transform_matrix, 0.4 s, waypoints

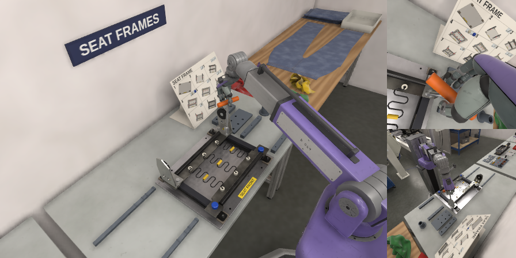R 669 -237 264, -30 10 -95, 89 -32 -32, 35, tips 15 22 122, 21 72 123, 4 72 123, -13 73 120, -27 75 108. Base. Camera 166 605 999, 47 -56 -68, -79 -61 -4
matrix: 0.332 0.893 -0.303 0.669 0.943 -0.316 0.102 -0.237 -0.005 -0.320 -0.948 0.264; gripper: 0.035; thumb: 0.015 0.022 0.122; index: 0.021 0.072 0.123; middle: 0.004 0.072 0.123; ring: -0.013 0.073 0.120; little: -0.027 0.075 0.108
base: 0.000 0.000 0.000

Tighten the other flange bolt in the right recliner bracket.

matrix: 0.707 0.630 -0.322 0.675 0.708 -0.628 0.324 -0.229 0.002 -0.457 -0.890 0.271; thumb: 0.015 0.023 0.122; index: 0.021 0.073 0.123
